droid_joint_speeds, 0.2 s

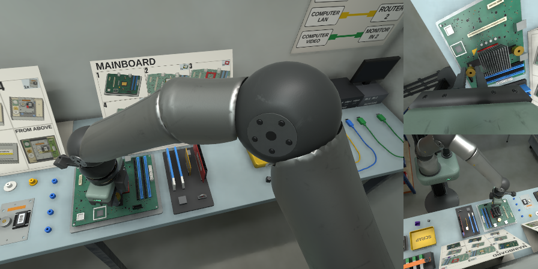R joints -26 39 24 97 -20 49 -14, 440 372 68, 0 0 -100, 95 -30 1, 21. Torso joints 503. Base. Camera 135 258 668, 60 -20 -78, -24 -97 6

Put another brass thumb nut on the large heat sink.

[0.00, 0.01, -0.01, 0.01, -0.01, -0.02, 0.00, 0.87, 0.000, 0.000, 0.000, 0.00]
